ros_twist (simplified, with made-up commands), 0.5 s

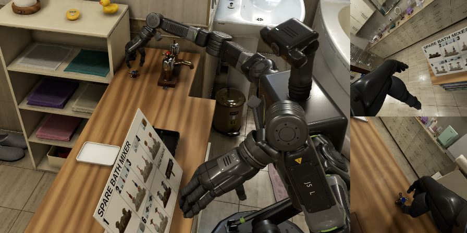R 485 -678 870, -1 1 -100, 98 18 0, 23, tips 15 21 125, 15 73 126, 7 44 74, -10 40 66, -21 39 59. L 408 392 1214, 0 0 -100, -100 0 0, 96, tips 15 12 123, 21 -106 124, 4 -106 125, -13 -107 122, -28 -104 102. Base. Camera 579 870 1838, -14 -76 -64, -99 16 2

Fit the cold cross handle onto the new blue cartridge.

right_twist: {linear: {x: 0.011, y: -0.004, z: -0.036}, angular: {x: 0.01, y: 0.00, z: -0.02}}
right_gripper: {position: 0.023}
right_thumb: {thumb_x: 0.000, thumb_y: 0.000, thumb_z: 0.000}
right_index: {index_x: 0.000, index_y: 0.000, index_z: 0.000}
right_middle: {middle_x: 0.000, middle_y: 0.000, middle_z: 0.000}
right_ring: {ring_x: 0.000, ring_y: 0.000, ring_z: 0.000}
right_little: {little_x: 0.000, little_y: 0.000, little_z: 0.000}
left_twist: {linear: {x: -0.001, y: 0.000, z: 0.000}, angular: {x: 0.00, y: 0.00, z: 0.00}}
left_gripper: {position: 0.096}
left_thumb: {thumb_x: 0.000, thumb_y: 0.000, thumb_z: 0.000}
left_index: {index_x: 0.000, index_y: 0.000, index_z: 0.000}
left_middle: {middle_x: 0.000, middle_y: 0.000, middle_z: 0.000}
left_ring: {ring_x: 0.000, ring_y: 0.000, ring_z: 0.000}
left_little: {little_x: 0.000, little_y: 0.000, little_z: 0.000}
cmd_vel: {linear: {x: 0.000, y: 0.000}, angular: {z: 0.000}}
